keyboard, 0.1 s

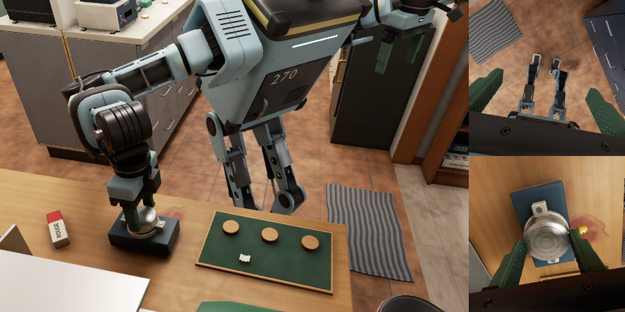R -170 521 472, 0 100 0, 19 0 98, 57. L 402 325 798, 0 100 0, -82 0 -58, 110. Base. Camera 600, 2 62 79, 100 -3 0

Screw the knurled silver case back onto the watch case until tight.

R> e7 x10
